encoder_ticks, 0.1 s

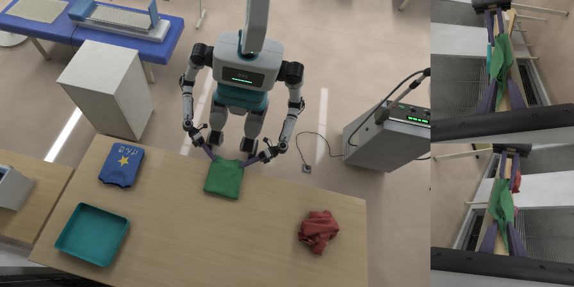R joints -14 21 -14 102 -80 35 -167, 437 -63 788, 60 78 -16, 26 0 97, 22. L joints -15 19 -5 100 -79 45 -169, 438 102 787, 59 -79 -16, -26 0 -97, 24. Torso joints 349. Base. Camera 997 51 2100, -45 -9 -89, -24 97 2
1889,2286,1888,3207,1143,2445,143,22,1874,2262,1995,3187,1147,2562,129,24,349,0,0,2048

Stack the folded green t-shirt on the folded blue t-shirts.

1884,2288,1889,3212,1144,2445,142,12,1873,2264,1995,3190,1148,2564,130,19,349,0,0,2048
